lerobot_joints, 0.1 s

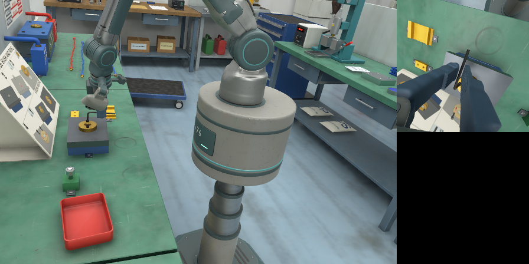R joints 17 40 119 -44 25 32, 458 -211 109, -6 -29 -95, 14 94 -30, 10. Torso joints 289. Camera 677 834 620, -45 -76 -47, -88 45 12
{"j1.pos": 17.4, "j2.pos": 39.5, "j3.pos": 119.5, "j4.pos": -43.6, "j5.pos": 25.3, "j6.pos": 31.9, "grip.pos": 11, "t1.pos": 288.9}

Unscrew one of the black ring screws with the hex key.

{"j1.pos": 23.6, "j2.pos": 38.6, "j3.pos": 117.7, "j4.pos": -12.4, "j5.pos": 23.5, "j6.pos": -3.4, "grip.pos": 11, "t1.pos": 288.8}
